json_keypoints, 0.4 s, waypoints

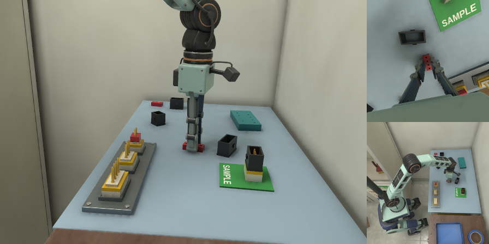R 558 83 24, 1 0 -100, -57 -82 0, 19. Base. Camera 306 -566 301, 31 90 -32, 95 -31 4
{"arm": {"points": [557.7, 82.6, 144.0, 569.5, 98.7, 24.1, 547.2, 66.6, 24.0]}, "base": [0.0, 0.0, 0.000]}

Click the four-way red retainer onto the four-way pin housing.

{"arm": {"points": [557.7, 82.7, 149.5, 564.3, 90.7, 29.6, 552.4, 74.6, 29.5]}, "base": [-0.1, -0.1, 0.000]}
